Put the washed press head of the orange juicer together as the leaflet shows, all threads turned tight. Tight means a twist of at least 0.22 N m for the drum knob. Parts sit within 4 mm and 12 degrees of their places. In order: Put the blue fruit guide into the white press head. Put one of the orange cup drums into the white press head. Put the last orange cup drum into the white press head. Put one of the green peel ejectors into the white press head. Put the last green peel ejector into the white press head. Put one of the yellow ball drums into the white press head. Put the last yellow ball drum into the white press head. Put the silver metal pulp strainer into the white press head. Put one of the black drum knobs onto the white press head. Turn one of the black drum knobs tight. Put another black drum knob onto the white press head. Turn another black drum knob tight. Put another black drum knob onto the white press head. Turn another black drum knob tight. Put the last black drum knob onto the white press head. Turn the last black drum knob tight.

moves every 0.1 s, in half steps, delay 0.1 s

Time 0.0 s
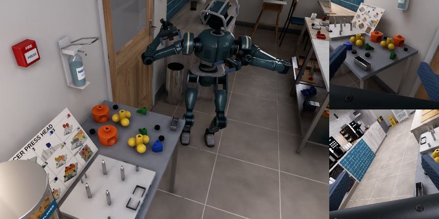C538 R519656627509506401407536494110e478719686 L599694610411508456456507590110e721705645

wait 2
B502502498
B505504496
B508507494
B510509492
B513510490
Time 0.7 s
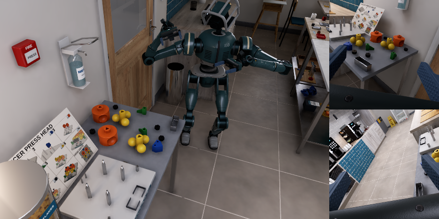C538 R520656626507506400407536495110e480719685 L600694607410508457458507590110e723705640

B515512488
B517514486
B519516484
B522518482
B524520481
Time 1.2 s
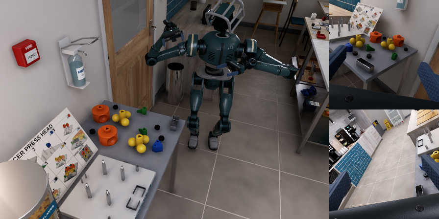C538 R522656621502506400407536500110e486719682 L601694597408508462463507593110e726705623

B526522479
B528523477
B531524475
B533526474
B535528473
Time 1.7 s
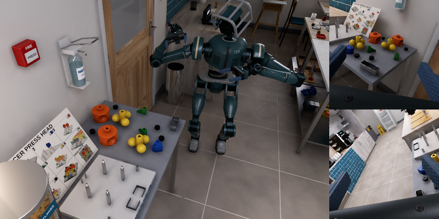C538 R526656612493506400407536509110e495719676 L603694581405508471471507595110e729705597

B536530471
B538530470
B539531469
B541532467
B542534466
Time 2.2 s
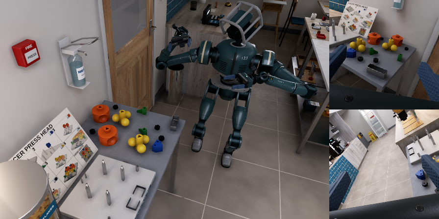C538 R530656600482506402409536519110e507719667 L603694561402508482482507598110e730705562

B544535465
B545536464
B546537463
B547537463
B548537463
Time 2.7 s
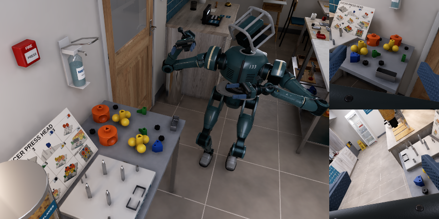C538 R534656585469506405412536531110e519719655 L600694537400508495496507600110e726705520

B548538462
B549539461
B549539460
B550539460
B550539460
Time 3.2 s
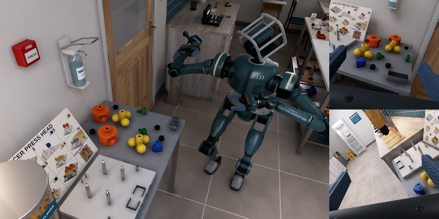C538 R535656570455506411418536544110e531719641 L593694512401508510510507599110e716705477

B550540461
B549539461
B549539461
B549539461
B549538461
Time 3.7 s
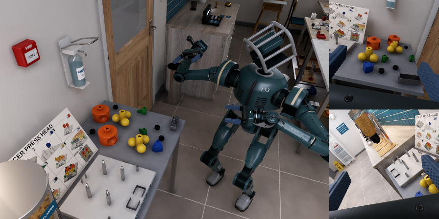C538 R533656553443506418425536555110e540719624 L583694488403508524525507597110e699705435

B548538461
B547537463
B546537464
B545536464
B544535464
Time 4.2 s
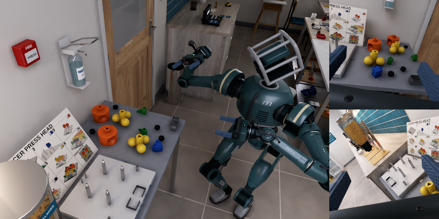C538 R530656538432506427434536565110e546719608 L570694466408508538538507592110e677705398

B543534466
B542533467
B540532468
B538531469
B536530471
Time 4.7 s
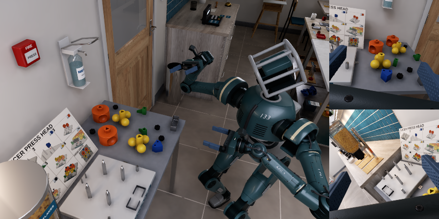C538 R525656526423506436442536573110e550719593 L556694449413508549549507587110e654705369

B535528472
B534527473
B532525475
B529524477
B526522479
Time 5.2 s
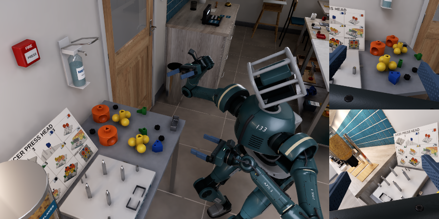C538 R520656516417506444450536578110e551719580 L543694437418508557557507582110e633705347

B524520480
B523518482
B521517484
B518515485
B515513487
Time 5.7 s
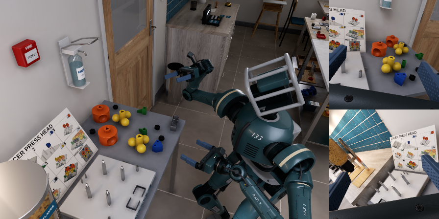C538 R516656510414506450455536582110e552719572 L534694429422508562563507578110e617705334

B513511489
B511509492
B508507494
B505504495
B503502497
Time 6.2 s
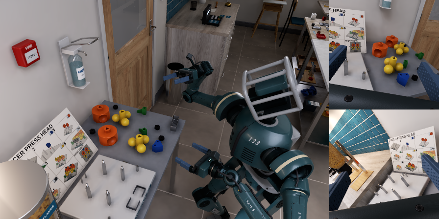C538 R514656507412506452457536583110e552719568 L530694426424508565565507576110e610705328

hold
hold
hold
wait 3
R499496499499500501500
R496488499494500503500
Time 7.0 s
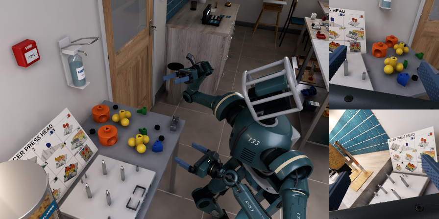C538 R514656507412506452457536583110e552719568 L529694426424508565565507576110e610705328

R491478497490502507500
R487468496486502509500
R484458496482502513500
R483446498478502518500
R483440495475502521500
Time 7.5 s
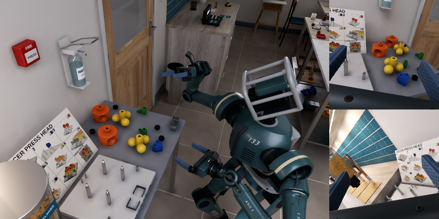C538 R510646506412490454455543578110e551717568 L529694426424508565565507576110e610705328

R484432493475500523500
R488426492474498528500
R493420490473496532500
R498420487474494536500e489490495
R508420483477492539500e492488500
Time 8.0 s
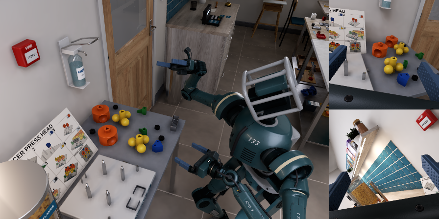C538 R508626504420457458441547565110e548713568 L529694426424508565565507576110e610705328

R519424477482488543500e491486497
R529430466487484546500e490484496
R537442455494480547500e491484497
R548456443503474547500e494482500
R556476432513470545500e496482502
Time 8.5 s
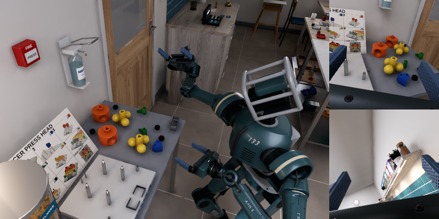C538 R516609494452426453416523550110e546708567 L529694426424508565565507576110e610705328

R562500419523468543500e499480504
R563526409532466539500e500480506
R559552405544466533500
R553580405553466525500e504476507
R542606411561470519500e506476508
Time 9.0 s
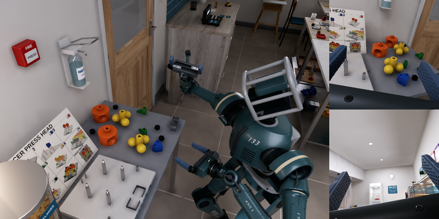C538 R532618470495438422404481521110e546702568 L529694426424508565565507576110e610705328

R529628423570474510500e507478510
R512644440574482500500e510476510
R497656459576490495500e510478510
R484662482579498489500
R473662505580506485500
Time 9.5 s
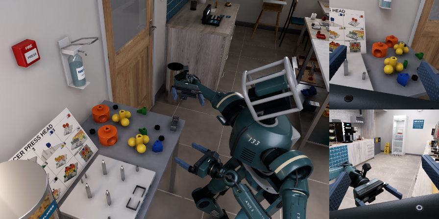C538 R534656455509500400403477491110e549697571 L529694426424508565565507576110e610705328

R464658527577514482500
R459646544573520481500
R455632560569526479500e512488508 Le500500500
R458618571564532481500e514488508
R462602579559534484500e513492507
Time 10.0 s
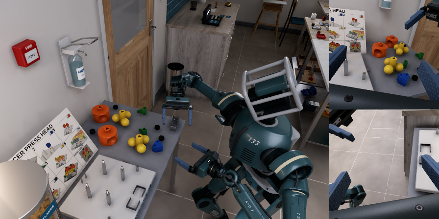C538 R522694467496560420400499504110e552694573 L529694426424508565565507576110e610705328

R466584580552534486500e510496504
R469570577545534487500e509496503
R474558574541532489500e509494503
R481544567534528490500
R485534557528524493500
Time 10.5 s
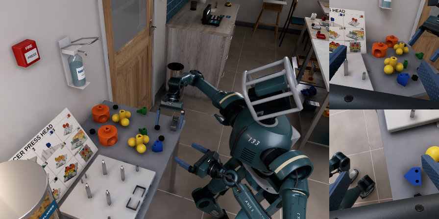C538 R514712487485587453406503535110e555692575 L529694426424508565565507576110e610705328

R489526544523520496500
R491516533516514498500
R496510521510508498500
R499504510
hold
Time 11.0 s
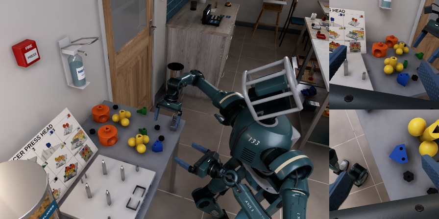C538 R512716495483593466411500545110e555693575 L529694426424508565565507576110e610705328

R500500500500500500500
hold
R499500499500500500490
R491510497
R481528494500500500477
R471556492
R467584491500498500487
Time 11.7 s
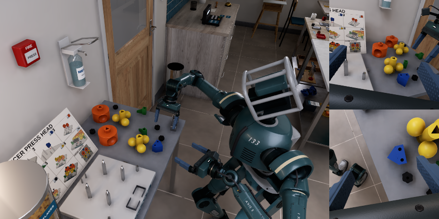C538 R510720494483593466411500546087e554694575 L529694426424508565565507576110e610705328

R470594494
R477592495
R486572498501500501500
R493550499
R497524500
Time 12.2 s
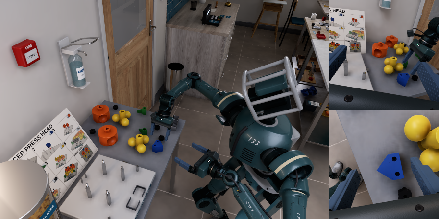C538 R503742493483593467411500545079e553697574 L529694426424508565565507576110e610705328

R500508500
hold
hold
R501520501
R502538504
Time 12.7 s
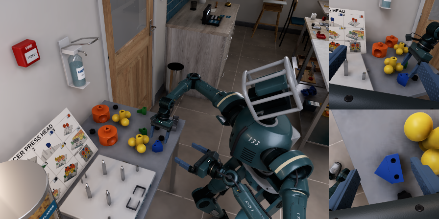C538 R503746493483593467411500545079e553698574 L529694426424508565565507576110e610705328

R502550504
R503550503
R501548501e497502500
R500540500500498500500e496498499
R500532500
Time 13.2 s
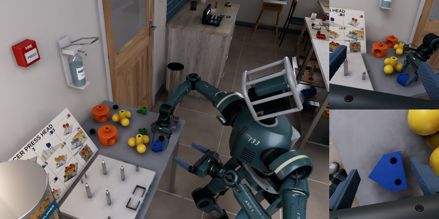C538 R503758493483593467411500545079e553699574 L529694426424508565565507576110e610705328

R501526501
R501516501
hold
hold
R500498500500500500460
R500498500500500500460
